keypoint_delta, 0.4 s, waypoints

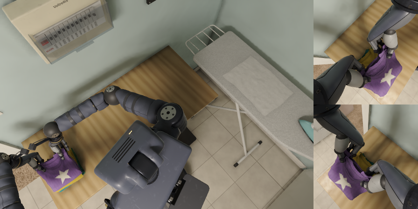R -491 1118 169, 29 74 -61, -69 60 40, 3, tips 16 35 125, 24 53 126, 5 52 127, -12 47 122, -28 49 110. L -571 1118 113, 47 74 -48, 13 -60 -79, 2, tips 15 -35 125, 22 -51 126, 2 -53 127, -13 -48 122, -28 -49 110. Base. Camera 1266, 0 92 38, 100 0 0

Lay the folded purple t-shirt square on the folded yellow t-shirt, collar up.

R486538520501495496508491492t504537482i495480490m500486493r500500500l500500500 L487538519502496499504492491t505462481i497522490m502513493r500500500l500500500 B500500500
